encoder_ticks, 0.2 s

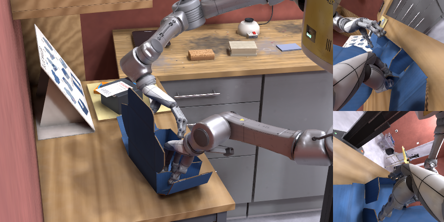R joints 62 37 -63 84 113 -69 -112, 623 -30 79, 23 40 -89, -86 51 0, 104, tips 9 -9 133, 25 111 135, 7 111 135, -11 112 132. L joints 42 50 -60 105 58 -41 -33, 653 157 37, 41 4 -91, -10 99 0, 0, tips 17 -41 133, 25 -55 135, 6 -55 134, -11 -53 131. Torso joints 862. Base. Camera 985 1333 911, -23 -85 -47, -96 27 -1
2751,2466,1330,3003,3334,1263,772,104,9,-9,133,25,111,135,7,111,135,-11,112,132,2520,2621,1369,3245,2706,1585,1677,0,17,-41,133,25,-55,135,6,-55,134,-11,-53,131,862,0,0,2048

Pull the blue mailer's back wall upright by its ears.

2767,2452,1326,2974,3334,1243,779,103,9,-8,134,25,112,135,7,111,135,-11,111,132,2520,2619,1368,3243,2709,1585,1676,0,9,-67,122,21,-39,128,7,-52,133,-11,-50,129,862,0,0,2048
